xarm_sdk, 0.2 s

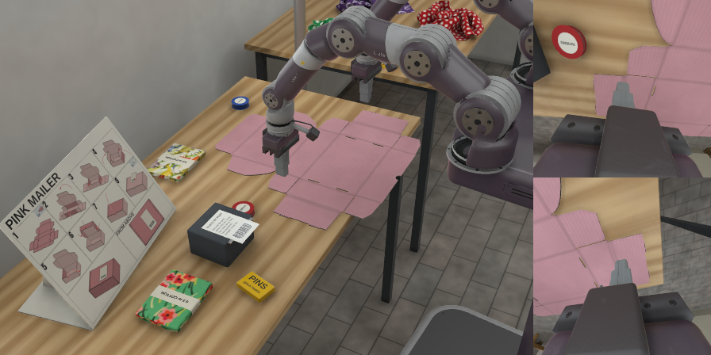R 547 -230 83, 0 1 -100, 0 -100 -1, 0. L 547 210 85, 0 1 -100, 0 -100 -1, 0. Base. Camera -253 1302 1076, 49 -63 -60, -81 -58 -5
right.set_servo_cartesian([546.6, -229.6, 83.3, -179.5, 0.1, -0.1])
right.set_gripper_position(0)
left.set_servo_cartesian([547.1, 210.4, 85.0, -179.6, 0.0, 0.1])
left.set_gripper_position(0)
base.move(0.0, 0.0, 0.0)

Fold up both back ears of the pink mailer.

right.set_servo_cartesian([545.7, -229.0, 84.1, -179.6, 0.0, -0.1])
left.set_servo_cartesian([546.3, 211.1, 85.4, -179.6, 0.0, 0.1])
base.move(21.1, -27.0, 2.8)
